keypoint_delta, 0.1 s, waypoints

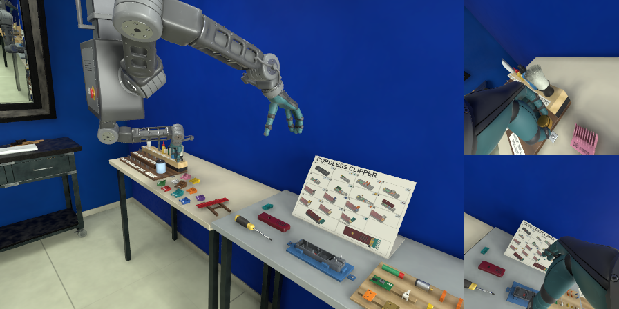R 165 195 907, 0 100 0, 83 0 55, 96, tips 15 -12 123, 21 106 124, 4 106 125, -13 107 122. L -315 554 1649, -1 100 2, 34 2 -94, 20, tips 15 -29 124, 24 -65 125, 6 -63 124, -10 -43 56. Base. Camera 1534, 1 30 95, 100 -3 0

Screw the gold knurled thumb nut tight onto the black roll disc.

R500500500 L453490516497500514499500484t501489497i499506498m500505498r500501501 B500500500
